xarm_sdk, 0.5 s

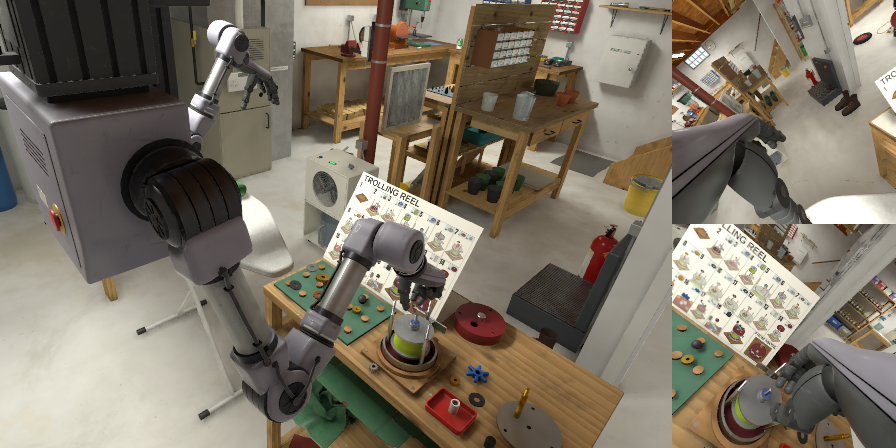R 468 -319 184, 0 0 -100, 100 1 0, 20, tips 15 30 124, 22 64 125, 5 65 125, -11 40 66, -27 38 60. L 592 425 415, 0 0 -100, -100 0 0, 96, tips 15 12 123, 26 -105 124, 5 -106 125, -16 -106 122, -40 -102 103. Base. Camera -192 -715 805, 62 60 -51, 73 -68 7
right.set_servo_cartesian([468.2, -319.0, 184.4, -179.9, 0.0, 90.4])
right.set_gripper_position(176)
right.move_thumb(14.8, 29.5, 124.1)
right.move_index(22.0, 64.2, 125.4)
right.move_middle(5.0, 64.6, 125.1)
right.move_ring(-11.3, 40.1, 66.0)
right.move_little(-27.1, 37.8, 59.6)
left.set_servo_cartesian([592.5, 424.7, 415.4, -180.0, 0.0, -90.0])
left.set_gripper_position(850)
left.move_thumb(15.0, 12.0, 123.1)
left.move_index(25.9, -105.4, 124.4)
left.move_middle(5.0, -106.2, 125.3)
left.move_ring(-16.1, -106.4, 121.7)
left.move_little(-39.7, -102.0, 103.2)
base.move(0.0, 0.0, 0.0)

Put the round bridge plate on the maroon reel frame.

right.set_servo_cartesian([485.0, -374.4, 206.4, -180.0, 0.0, 80.0])
right.set_gripper_position(180)
right.move_thumb(15.0, 29.9, 124.4)
right.move_index(22.2, 64.2, 125.9)
right.move_ring(-11.4, 39.8, 66.4)
right.move_little(-27.3, 37.4, 59.0)
left.move_thumb(15.0, 11.9, 123.1)
base.move(-0.1, 0.2, 0.0)
